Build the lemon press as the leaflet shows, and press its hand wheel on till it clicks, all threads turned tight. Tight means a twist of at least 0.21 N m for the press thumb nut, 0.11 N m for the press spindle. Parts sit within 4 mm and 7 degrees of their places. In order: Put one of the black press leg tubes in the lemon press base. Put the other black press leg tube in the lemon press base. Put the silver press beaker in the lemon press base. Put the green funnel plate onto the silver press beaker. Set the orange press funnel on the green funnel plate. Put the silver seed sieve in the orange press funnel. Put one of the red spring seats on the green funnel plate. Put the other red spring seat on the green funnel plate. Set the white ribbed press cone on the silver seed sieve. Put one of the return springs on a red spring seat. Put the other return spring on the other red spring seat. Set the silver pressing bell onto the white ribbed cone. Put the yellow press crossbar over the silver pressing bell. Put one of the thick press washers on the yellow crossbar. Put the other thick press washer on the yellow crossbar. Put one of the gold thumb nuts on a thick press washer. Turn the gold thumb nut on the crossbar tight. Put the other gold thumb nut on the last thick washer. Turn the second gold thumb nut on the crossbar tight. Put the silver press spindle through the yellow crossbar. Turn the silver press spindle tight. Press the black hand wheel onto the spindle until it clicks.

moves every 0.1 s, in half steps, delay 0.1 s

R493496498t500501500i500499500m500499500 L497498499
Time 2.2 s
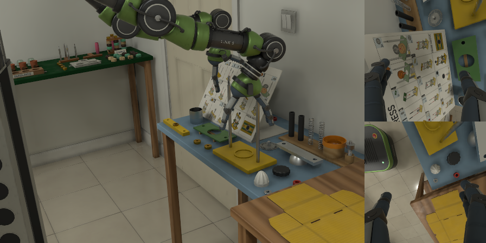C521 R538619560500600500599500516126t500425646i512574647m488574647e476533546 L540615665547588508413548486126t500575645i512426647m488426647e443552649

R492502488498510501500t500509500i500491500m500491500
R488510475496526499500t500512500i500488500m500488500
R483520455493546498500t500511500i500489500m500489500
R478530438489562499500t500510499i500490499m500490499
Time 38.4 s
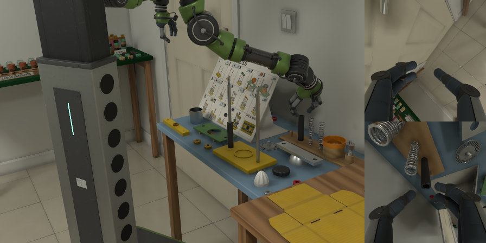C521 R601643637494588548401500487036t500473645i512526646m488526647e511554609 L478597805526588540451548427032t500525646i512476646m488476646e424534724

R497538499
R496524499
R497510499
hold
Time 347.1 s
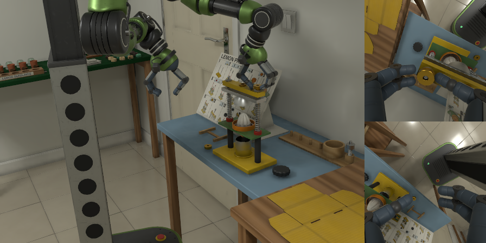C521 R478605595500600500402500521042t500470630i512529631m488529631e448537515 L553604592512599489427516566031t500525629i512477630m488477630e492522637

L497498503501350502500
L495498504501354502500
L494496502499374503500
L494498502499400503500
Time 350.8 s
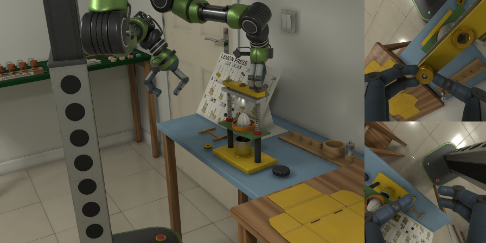C521 R478605595500600500402500521042t500470630i512529631m488529631e448537515 L553604592494599487538515591019t500518628i512481631m488485630e484531639

hold
L493498504498520501500
L493498504498540501500
L493498504498556501500
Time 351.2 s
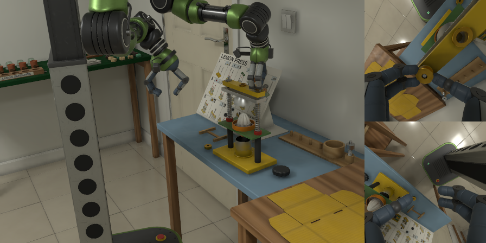C521 R479605595500600500402500521042t500470630i512529631m488529631e448537515 L553604592494599487543515589019t500518628i512481631m488485630e483531639

L491498505500560500500
L491498505500546500500t500487494i500517490
hold
hold
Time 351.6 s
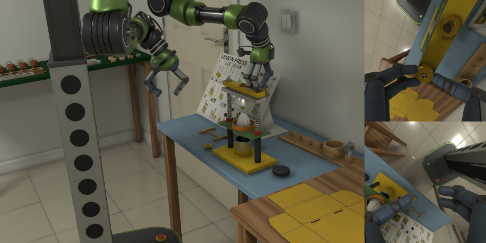C521 R479605595500600500402500521042t500470630i512529631m488529631e449537515 L553604592490599489564515575019t500518628i512480631m488486630e481534641

hold
hold
L490498508500514500500
L489498506500526500500
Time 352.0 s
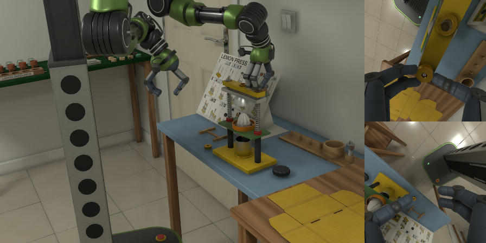C521 R479605595500600500402500521042t500470630i512529631m488529631e449537515 L553604592490599489568515572019t500519628i512480631m488486630e481535641

L491498505500536500500
L491498505498538501500
L490498508498528501500i500519489
hold
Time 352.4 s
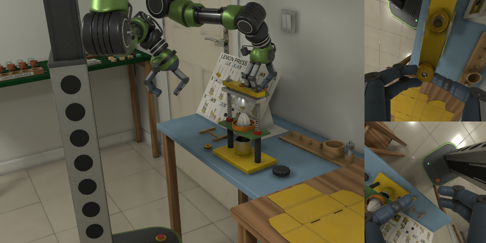C521 R479605595500600500402500521042t500470630i512529631m488529631e449537515 L553604591488599491580515559016t500518628i512480631m488488629e480536642

Lt500487494i500519488
hold
hold
L495496504500500500500
hold
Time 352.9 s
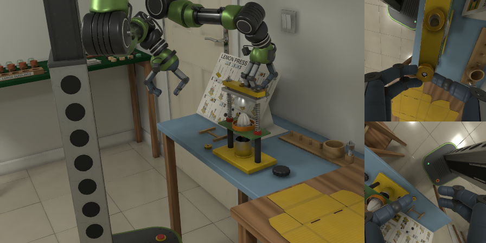C521 R479605594500600500402500521042t500470630i512529631m488529631e449537515 L553604591488599492582515555016t500517628i512480631m488489629e479537643

hold
hold
L497498503500500500500
hold
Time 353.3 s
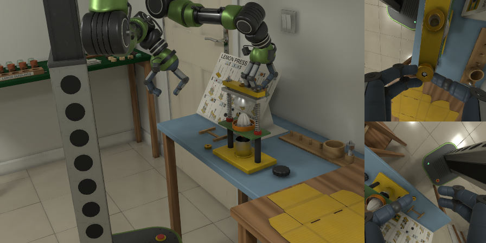C521 R478605595500600500402500521042t500470630i512529631m488529631e449537515 L553604591488599492582514555016t500517628i512480631m488489629e479536642

Lt500487495i500520487
hold
L497498503500500500500
hold
hold
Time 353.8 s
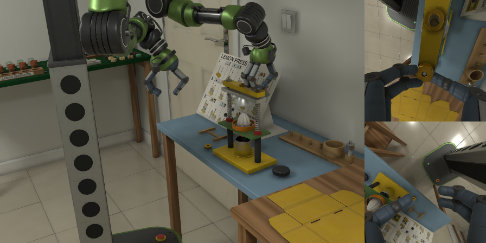C521 R478605595500600500402500521042t500470630i512529631m488529631e448537515 L553604591488599493582514555016t500517629i512480631m488489629e480535642

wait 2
L494498506498496501500t500493497i500512493m500503498
L490498509496492501500t500499500i500502500m500501500
L489500510499472498500t500501500i500499500m500499500
L487500511503450495500t500503500i500498500m500497500
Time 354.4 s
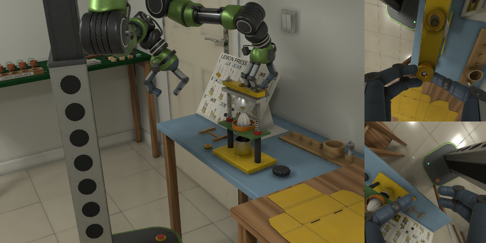C521 R478605595500600500402500521042t500470630i512529631m488529631e448537515 L553604591488599493582514556017t500518629i512480631m488489629e480536642

L485502511510422491500t500504499i500497499m500496499
L485502511513404489500t500505500i500495500m500490500
L485502513516402491500t500504500i500497500m500489501
L489502510516414491500t500504500i500500499m500489501
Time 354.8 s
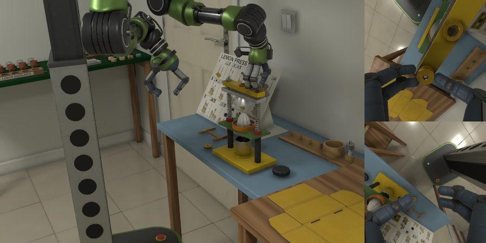C521 R478605595500600500402500521042t500470630i512529631m488529631e449537515 L552604592496600494553508585028t500523629i512475631m488482629e481533639

L494498506511442494500t500501501i500501500m500492501
L497498503m500498500
Lt500499500i500501500m500502500
hold
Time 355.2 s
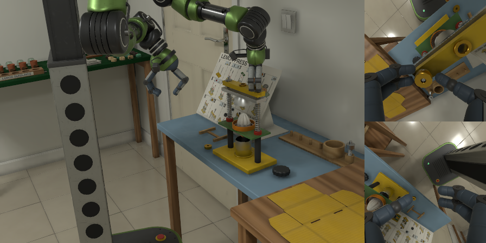C521 R478605595500600500402500521042t500470630i512529631m488529631e448537515 L551604593500600499524501597034t500525630i512476631m488474630e485526633

hold
hold
hold
hold
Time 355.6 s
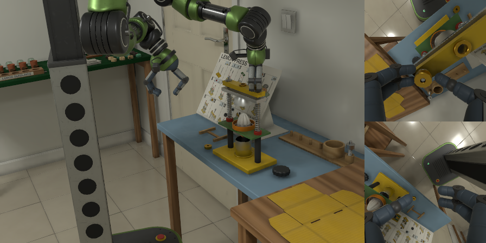C521 R478605595500600500402500521042t500470630i512529631m488529631e448537515 L551604593500600499523501597032t500525629i512476631m488476630e486525633

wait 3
L496496501500502500500t500495500i500505500m500508501
L496496501500504500500m500510501
L496498501500506500500t500495500i500505500m500501500
L497500503502510499500t500495500i500505500m500498499
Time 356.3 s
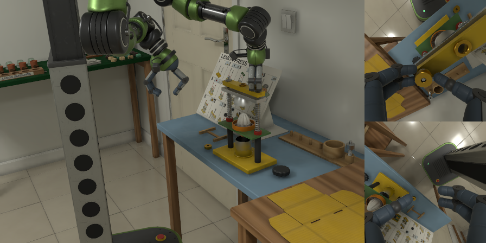C521 R478605595500600500402500521042t500470630i512529631m488529631e448537515 L551604593500600499524501597027t500523629i512478631m488479631e486525633

L497500505500528500500t500500499i500505500
L497498503500546500500t500497498i500502499m500506498
L496498501500562500500t500490494i500506496m500513496
L496498501499570498500t500484490i500510494m500517493
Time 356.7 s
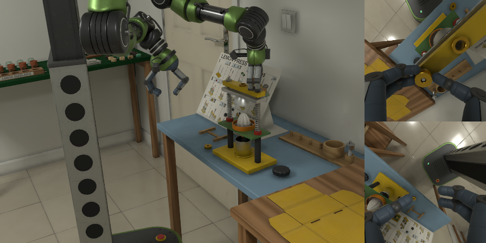C521 R478605595500600500402500521042t500470630i512529631m488529631e448537515 L551604593499600499532501595023t500520629i512483631m488478631e483528635

L497498503499572498500t500486492i500507496m500513494
L497498503499574498500t500485491i500507497m500514494
L498496501499574498500t500484491i500507497m500515493
L497496499499570498500t500484490m500516492
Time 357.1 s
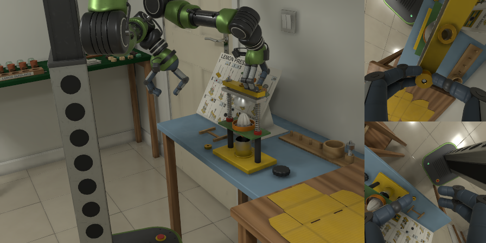C521 R478605595500600500402500521042t500470630i512529631m488529631e448537515 L551604594499600499568501573017t500518628i512487628m488481630e477536640

L499496496499552498500i500503499
Li500501500m500517491
hold
hold
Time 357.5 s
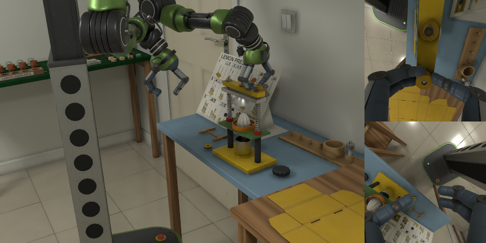C521 R478605595500600500402500521042t500470630i512529631m488529631e448537515 L551604594499600500587501549014t500517627i512491627m488480631e473541644

hold
hold
L498498501500500500500
hold
Li500500501m500518491
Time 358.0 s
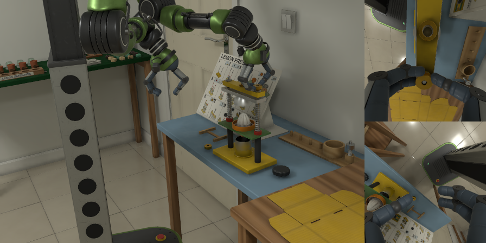C521 R478605595500600500402500521042t500470630i512529631m488529631e448537514 L551604594499600499587501548014t500517627i512491627m488480631e473541644

hold
L496498501500500500500
hold
hold
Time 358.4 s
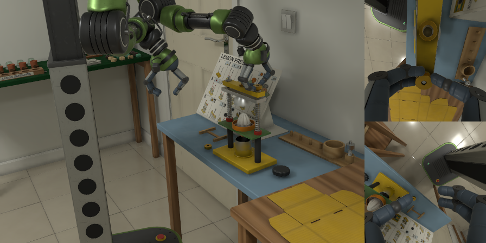C521 R478605595500600500402500521042t500470630i512529631m488529631e448537515 L551605594499600499587501549014t500516627i512491627m488479631e473541645

hold
Lt500490494m500514494
L497496497499506498500t500497499m500505499
L496496493501508497500t500501500i500499500m500499500
Lt500502500i500497500m500498500
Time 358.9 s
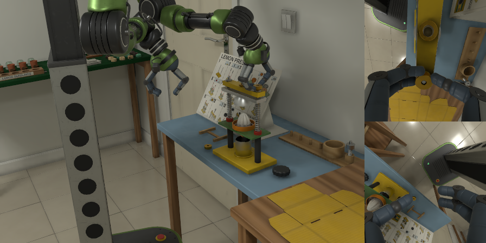C521 R478605595500600500402500521042t500470630i512529631m488529631e448537515 L551604594499600499587501549016t500517628i512491628m488479631e473541645

Lt500503499i500496500m500497499
Lt500503499i500494500m500496499
L499496496500502500500t500506501i500488502m500496500
L499496498t500507501i500489502m500499500
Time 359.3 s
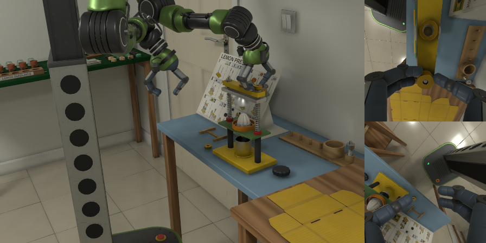C521 R478605595500600500402500521042t500470630i512529631m488529631e448537515 L551604594500600500588500547025t500522628i512486628m488476630e473541644

Lt500507501i500491502
Lt500504501
Lt500499501
Li500499501
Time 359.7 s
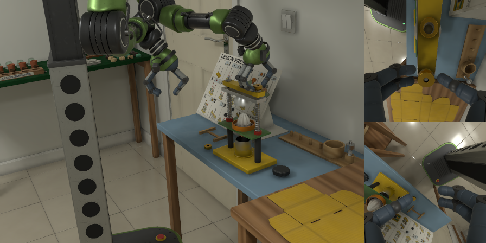C521 R478605595500600500402500521042t500470630i512529631m488529631e448537515 L551604593499600500588501547037t500529629i512476630m488475631e473541644

L499494503
L498480501
L494464506
L478452530500502500500
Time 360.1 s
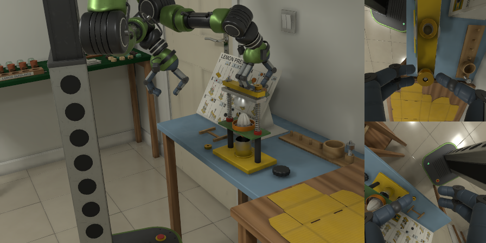C521 R478605595500600500402500521042t500470630i512529631m488529631e448537515 L551603593500600500588500547035t500527630i512475631m488475631e473541644

L459452562
L440464593500504500500
L428478614500506500500
L420488623502506499500
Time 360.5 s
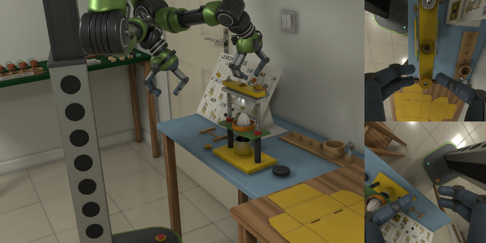C521 R478605595500600500402500521042t500470630i512529631m488529631e448537515 L546596603500600499589500546035t500527630i512475631m488475631e467547651

R499502504 L419494625502506499500
R509516514500498500500 L415496622502506499500
R518536530500494500500 L414500623502506499500
R534560552500490500500 L411506621500506500500
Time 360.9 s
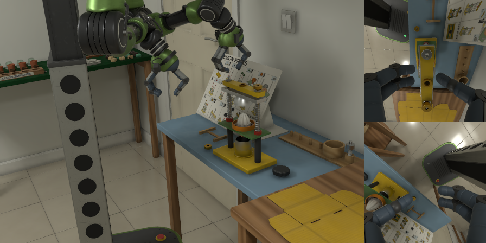C521 R479606596500600500402500521042t500470630i512529631m488529631e447538515 L533595622500600500591500542035t500527630i512475631m488475631e452556666

R543580568497486499500 L410510619500506500500
R551592580497484499500 L408514618500506500500
R554596583499484498500 L410518618
R559596584499484498500 L409520616503506501500
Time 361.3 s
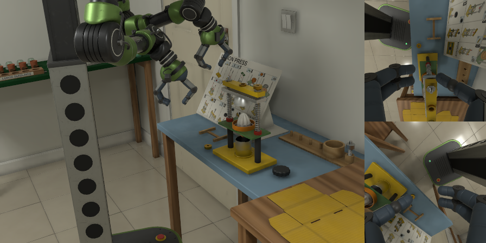C521 R486619606500600499401500514042t500470630i512529631m488529631e442545527 L519597641501600500592500539035t500527630i512475631m488475631e435559680

R558598582499484498500 L409522616
R558598582499484498500 L409522614501506502500
R556598583499484498500 L409522614500504500500
R555598585499486498500 L412522611500504500500
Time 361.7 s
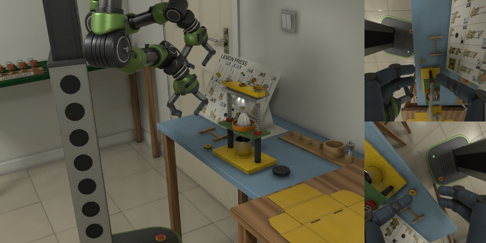C521 R494633618500600498400500506042t500470630i512529631m488529631e444553544 L506600658500600500593500537035t500527630i512475631m488475631e415557692

R554596583501486497500 L418520602502504499500
R563594572502488499500 L434516582
R568590556504490501500 L451512558
R559584533 L473506532
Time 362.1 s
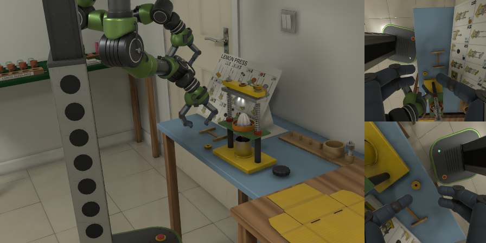C521 R505651632501600498400501497042t500470630i512529631m488529631e450558561 L492603676500600500594500535035t500527630i512475631m488475631e394550694

R538574515504498501500 L488504514
R518550505
hold
hold
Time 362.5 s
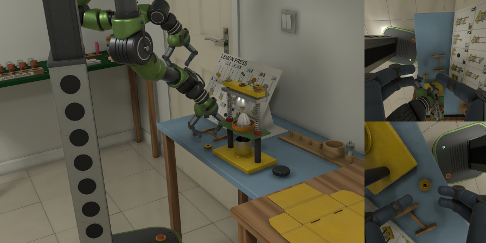C521 R511661636500600500400500496042t500470630i512529631m488529631e456559573 L490604679500600500594500535035t500527630i512475631m488475631e389548693

L497498499
hold
hold
hold
L499500498
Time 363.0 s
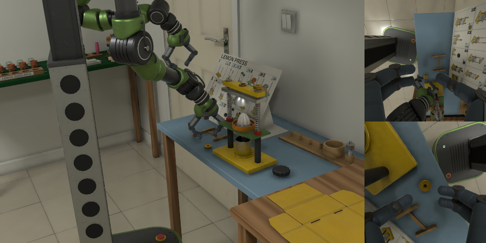C521 R511662636500600500400500496042t500470630i512529631m488529631e456559573 L490604679500600501594500535035t500527630i512475631m488475631e389548693

L501500497
L501502497
L501500497
hold
hold
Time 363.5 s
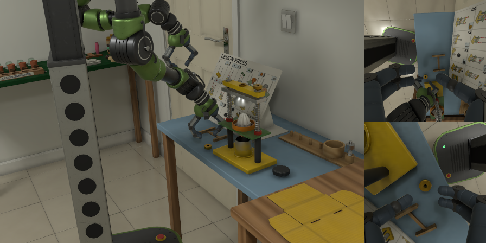C521 R511662636500600500400500496042t500470630i512529631m488529631e456559573 L490604679500600501594500535035t500527630i512475631m488475631e390548693

R499502498
R499516498
R499534498
R500550500
R502556499
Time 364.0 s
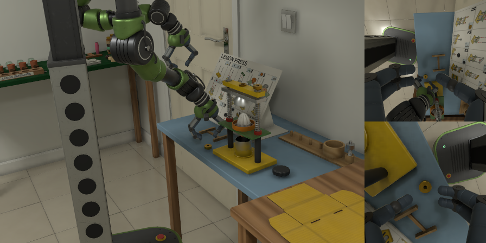C521 R511663635500600500400500496042t500470630i512529631m488529631e457559574 L490604679500600501594500535035t500527630i512475631m488475631e390548693

R501552497
R501540497
R499526498
hold
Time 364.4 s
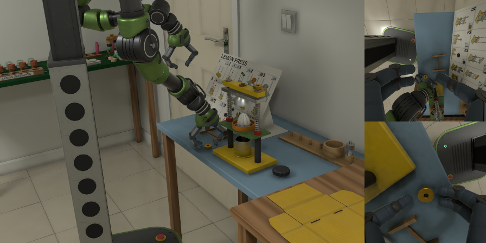C521 R512672635500600500400500496042t500470630i512529631m488529631e460559580 L490604679500600501594500535035t500527630i512475631m488475631e390548693

hold
hold
hold
Rt500505500i500495500m500495500
R500498500t500512500i500488500m500488500
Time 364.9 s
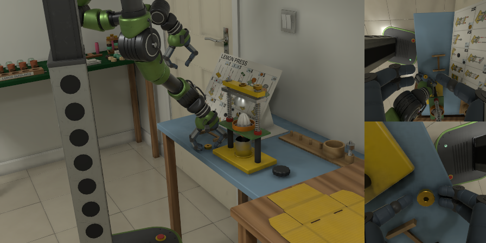C521 R512674635500600500400500496042t500470630i512529631m488529631e461559582 L490604679500600501594500535035t500527630i512475631m488475631e390548693

Rt500512500i500488500m500488500
Rt500506500i500495500m500495500
Rt500503499i500498499m500498499
Rt500504497i500498498m500497498
